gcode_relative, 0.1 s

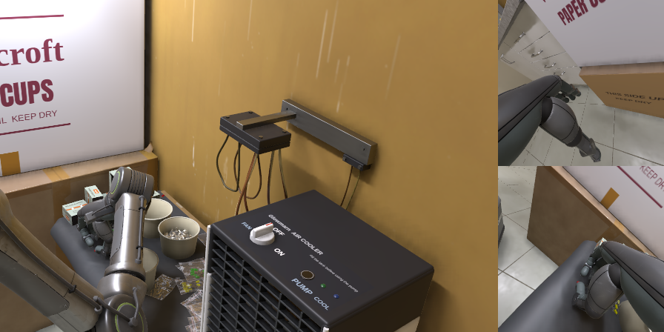R 512 -351 -3, 0 1 -100, 57 82 0, 5, tips 21 39 128, 21 73 130, 7 52 88, -12 48 78, -25 47 71. L 448 408 184, 0 0 -100, -100 0 0, 114, tips 18 13 147, 25 -124 148, 5 -125 149, -15 -125 145, -33 -123 122. Camera -507 -772 807, 88 7 -46, 13 -99 9

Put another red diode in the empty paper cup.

T1 G91 G1 X0.0 Y0.0 Z0.0 A0.0 B0.0 C0.0 S0.0
T1 M100 (thumb) 0.0 1.2 0.0
T1 M100 (index) 1.0 -1.1 0.0
